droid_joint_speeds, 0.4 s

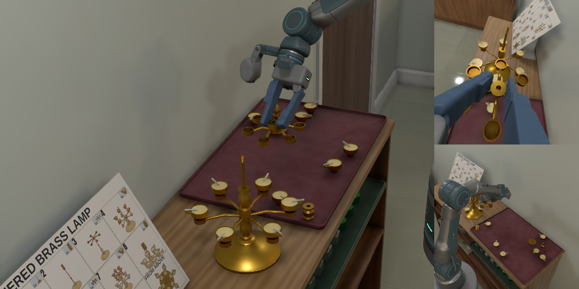R joints 8 15 110 56 52 75, 585 83 1116, 34 61 -71, 88 -48 1, 27. Torso joints 165. Base. Camera 515 1593 1961, 11 -85 -51, -99 -9 -6

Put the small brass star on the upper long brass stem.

[-0.40, 0.07, -0.37, -0.15, -0.10, 0.57, 1.00, 0.000, 0.000, 0.000, 0.000]
